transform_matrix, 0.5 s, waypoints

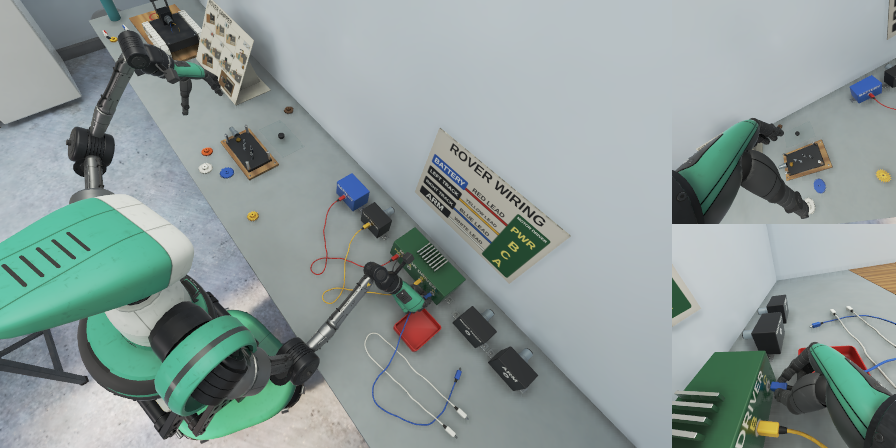R 603 -447 849, 66 -27 -70, -38 -92 0, 0, tips 13 37 124, 16 58 127, 7 45 63, -11 43 56, -22 41 51. L 475 359 1235, 0 0 -100, -100 0 0, 96, tips 15 12 123, 21 -106 124, 4 -106 125, -13 -107 122, -28 -104 102. Base. Camera 116 -448 1911, 40 32 -86, 67 -75 3
right matrix: 0.649 -0.382 0.658 0.603 -0.269 -0.924 -0.271 -0.447 0.711 -0.001 -0.703 0.849; gripper: 0.000; thumb: 0.013 0.037 0.124; index: 0.016 0.058 0.127; middle: 0.007 0.045 0.063; ring: -0.011 0.043 0.056; little: -0.022 0.041 0.051
left matrix: 0.000 -1.000 0.001 0.475 -1.000 0.000 -0.002 0.359 0.002 -0.001 -1.000 1.235; gripper: 0.096; thumb: 0.015 0.012 0.123; index: 0.021 -0.106 0.124; middle: 0.004 -0.106 0.125; ring: -0.013 -0.107 0.122; little: -0.028 -0.104 0.102
base: 0.000 0.000 0.000

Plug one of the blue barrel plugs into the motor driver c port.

right matrix: 0.642 -0.385 0.663 0.611 -0.272 -0.923 -0.273 -0.444 0.717 -0.005 -0.697 0.847; thumb: 0.020 0.072 0.106; index: 0.024 0.019 0.105; middle: 0.007 0.045 0.062
left matrix: 0.000 -1.000 -0.001 0.476 -1.000 0.000 -0.003 0.359 0.003 0.001 -1.000 1.234
base: 0.000 0.000 0.001
